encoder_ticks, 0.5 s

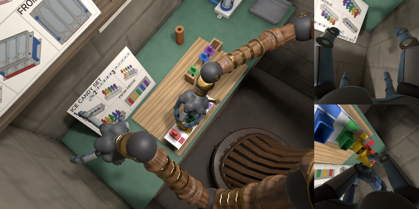R joints 19 45 -93 101 60 -59 -26, 462 272 188, -12 62 -78, -18 76 63, 0, tips 0 35 114, 20 -1 181, -1 -8 139, -20 -2 181. L joints 82 20 -53 137 9 -103 -18, 566 576 422, 59 40 -71, -80 12 -59, 195, tips 0 110 179, 110 0 179, 0 -110 179, -110 0 179. Torso joints 538. Base. Camera 271 431 1211, 31 -11 -94, -63 -77 -11
2270,2565,987,3195,2732,1380,1753,0,0,35,114,20,-1,181,-1,-8,139,-20,-2,181,2983,2275,1447,3603,2154,876,1848,195,0,110,179,110,0,179,0,-110,179,-110,0,179,538,0,0,2048

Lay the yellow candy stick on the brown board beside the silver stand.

2270,2556,970,3167,2728,1407,1735,0,0,34,120,6,0,173,0,-15,127,-6,-2,174,2983,2276,1448,3603,2154,876,1848,195,0,110,179,110,0,179,0,-110,179,-110,0,179,538,0,0,2048
